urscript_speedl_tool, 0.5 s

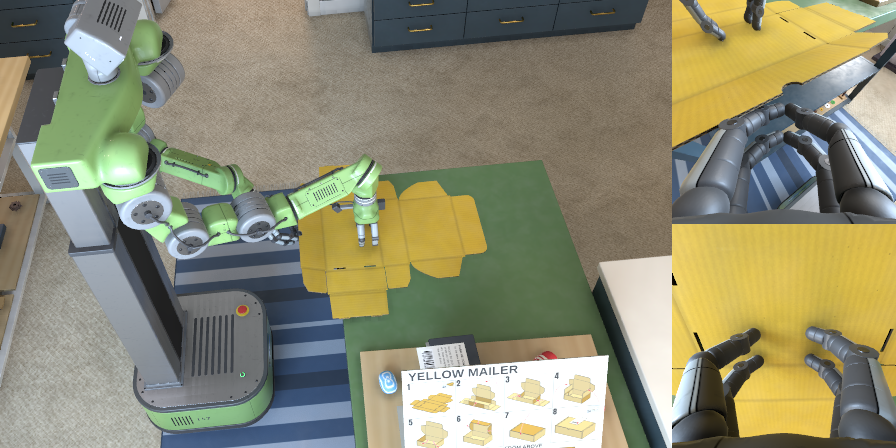R 10 1531 1203, 1 100 0, -9 0 100, 49, tips 18 -33 146, 18 32 146, -18 33 147, -18 -33 146. L -197 1557 1215, 71 57 -41, -50 0 -87, 0, tips 18 7 146, 18 -6 146, -18 -7 146, -18 6 145. Base. Camera 2350, -4 78 63, 100 5 0

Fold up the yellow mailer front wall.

speedl(in_tool([0.000, 0.000, 0.000, 0.00, 0.00, 0.00]), a=5) # right
rq_move(153) # right
set_thumb([0.002, 0.001, 0.001]) # right
set_index([0.000, 0.002, 0.001]) # right
set_middle([0.000, 0.000, 0.000]) # right
set_ring([0.000, 0.000, 0.000]) # right
speedl(in_tool([0.106, -0.034, -0.015, -0.01, -0.02, 0.01]), a=5) # left
rq_move(255) # left
set_thumb([0.000, 0.000, 0.000]) # left
set_index([0.000, 0.000, 0.000]) # left
set_middle([0.000, 0.000, 0.000]) # left
set_ring([0.000, 0.000, 0.000]) # left
set_base([0.000, 0.000, 0.000])
